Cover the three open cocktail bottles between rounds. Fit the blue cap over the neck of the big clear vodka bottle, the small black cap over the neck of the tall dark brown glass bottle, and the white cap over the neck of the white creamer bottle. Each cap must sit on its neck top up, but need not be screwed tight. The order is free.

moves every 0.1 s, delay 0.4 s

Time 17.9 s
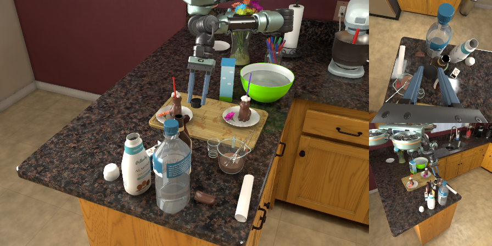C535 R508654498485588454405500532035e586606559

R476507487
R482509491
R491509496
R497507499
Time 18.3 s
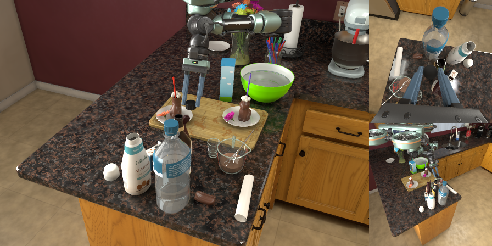C535 R502655495485588454405500532035e581605552

R499506500
R500506500
hold
hold
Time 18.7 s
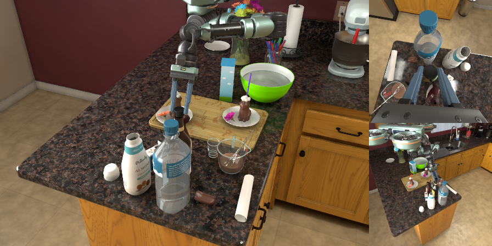C535 R494658491485588454405501532035e575605543

R500500500
hold
hold
R500503500
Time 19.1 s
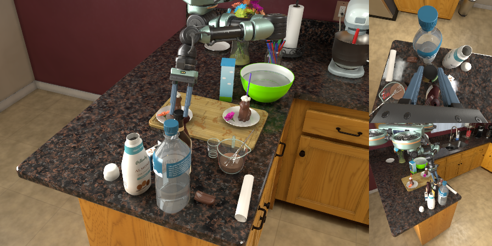C535 R494661491485587454405500533035e575606543

R500506500
R500507500
R500507500
hold
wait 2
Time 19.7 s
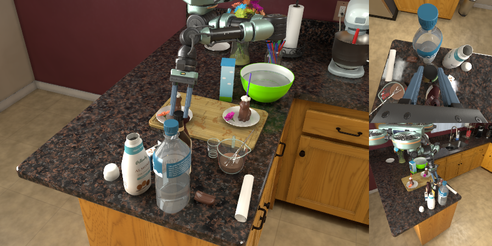C535 R494662491485587454405500532035e575607543

R500500500500500500500
hold
hold
hold
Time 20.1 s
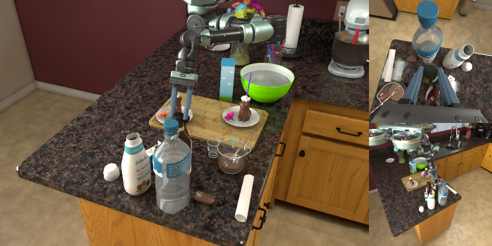C535 R494663491484587454405500532035e575607542

R500500500500500500522
hold
hold
hold
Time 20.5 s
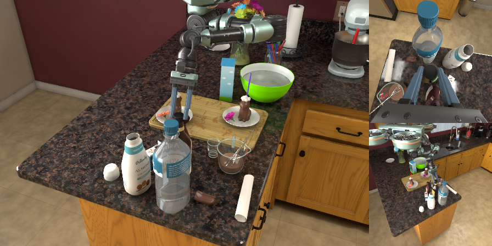C535 R494663491484587454405500532035e576607543

hold
hold
R501492504
R500483508
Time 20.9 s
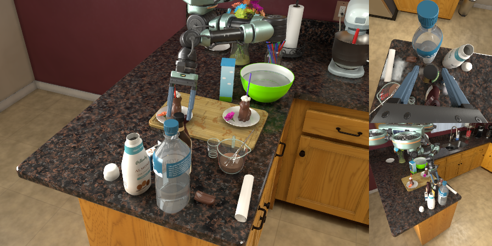C535 R494663491484587454405500532057e576607543

R492479514499500500500
R481481517498500501500
R467490518496499501500
R457502517495499502523
R454515513496500502500
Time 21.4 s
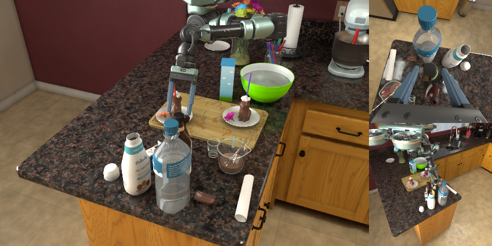C535 R493658494484587454405500532057e576605543

R456525509497500501500
R460531507497499501500
R462535505
R463537503498500501500
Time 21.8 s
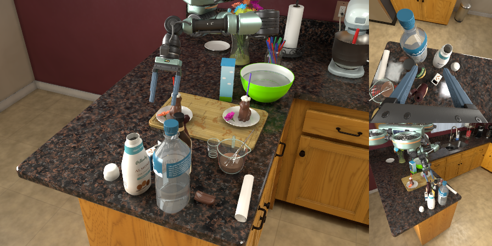C535 R478656501483584448405500532071e566600535

R465538502498500501500
R466539501498500501500
R466539500498500501500
R466540498497501501500
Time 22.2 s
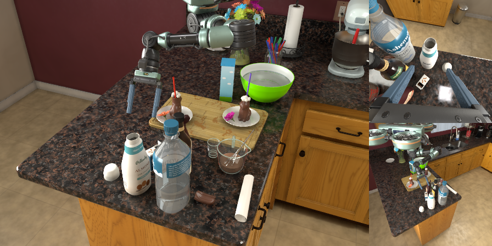C535 R460671504483582445405500531080e545604521

R468540496497501501500
R473540493497501501500
R478538492
R486531492499500501500
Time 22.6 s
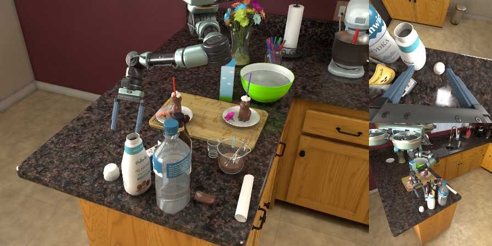C535 R444688505482579442405500530080e525615515

R494522494e493510502
R498511497
R500503499
hold
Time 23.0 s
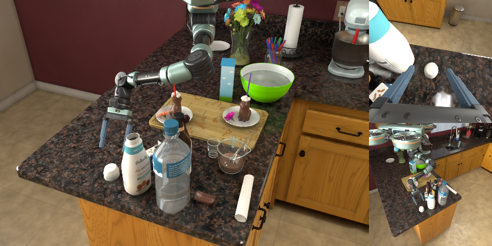C535 R433706502481577439405501531080e512628515

hold
R499510498
R498521495
R497529492
R497533491500500500488
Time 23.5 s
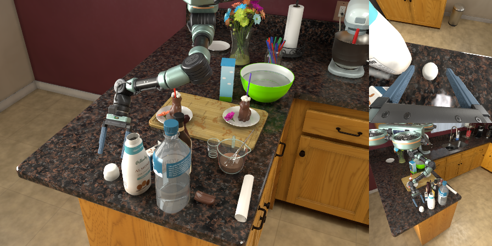C535 R432710501480577439405500531080e510631516

R498528493
R499519495
R499509497
hold
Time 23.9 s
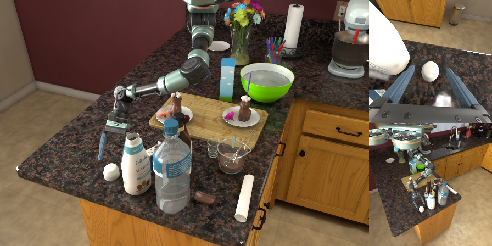C535 R431718498480577439405500531080e508636517

hold
R500500500500500500485
hold
R500501500
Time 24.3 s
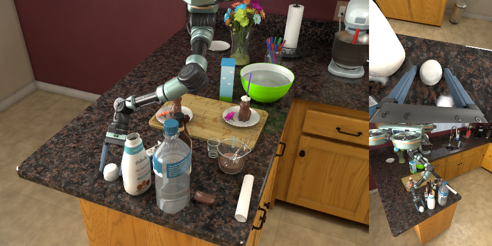C535 R430727496480577439405500531068e507641519

hold
hold
R500501500500500500495
hold
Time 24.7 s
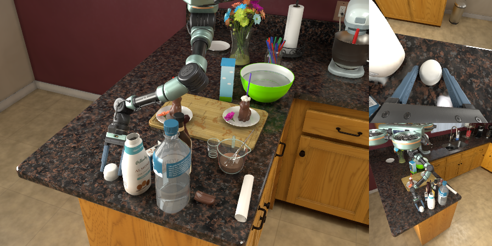C535 R430727496480577439405500531056e507641519

hold
R501491502e502492497
R501480504500501500500e505485495
R502468504500502500500e510478493
R503459504500503500500e512475493
R503453503500504500500e515470493
R504451502500505500500e517466494
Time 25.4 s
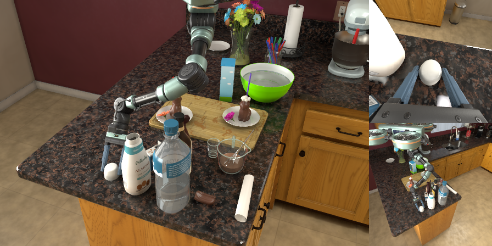C535 R430726496480577439405500531056e507640519

R505450501500505500500e519465496
R507450499500505500500
R509451497500505500500
R510452497500505500500
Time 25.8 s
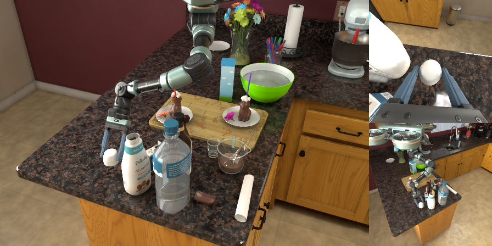C535 R432708498477577440407500536056e512629516

R510455497500504500500e521467506
R509459496500504500500e521472507
R507468496500503500500e518481506
R505478498500502500500e511486505
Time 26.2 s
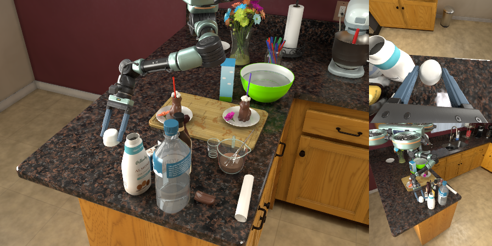C535 R435686498472577442410500543056e522614515

R502489499
R500497499
hold
hold
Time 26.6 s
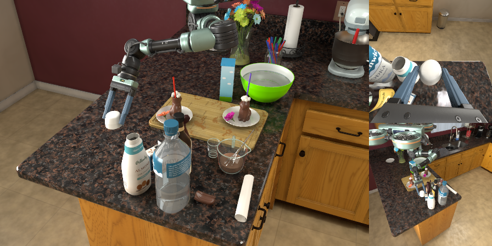C535 R439668497468577444413500549056e531602517

R508501493
R516501485
R524501477
R529503472
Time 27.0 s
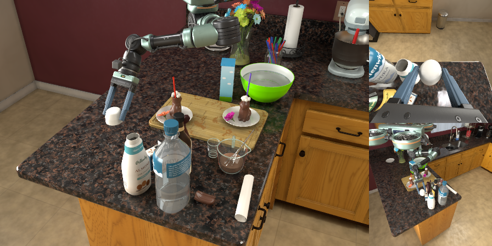C535 R439665496468577444413500549056e532600518

R528506474
R522507479
R513508487
R506509495
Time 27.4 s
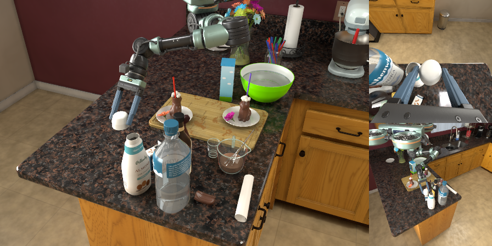C535 R447666488468577444413500549056e539601520

R502509499
R500507500
R500504500
hold
